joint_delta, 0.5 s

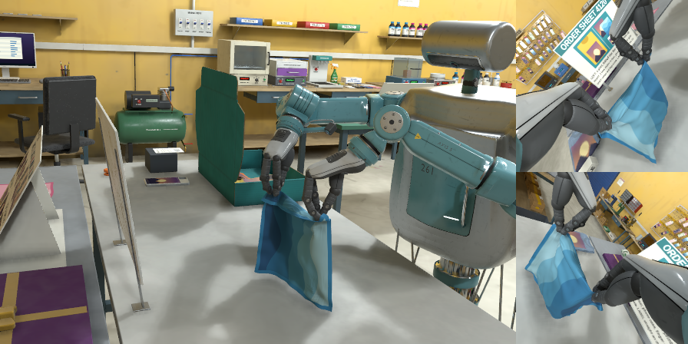R joints 93 34 -73 95 60 -71 40, 605 -106 220, 8 3 -100, 92 37 9, 0, tips 15 39 126, 21 52 126, 4 51 125. L joints 86 23 -61 85 58 -74 24, 620 57 222, 8 -5 -100, -85 51 -9, 0, tips 14 -40 125, 20 -47 124, 3 -49 126. Torso joints 278. Base. Camera 1287 769 568, -56 -78 -27, -82 57 5

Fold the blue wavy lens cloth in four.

R481522476565482497551500t501517494i499490496m500496498 L461530489580477490545500t503484494i500508497m501505498
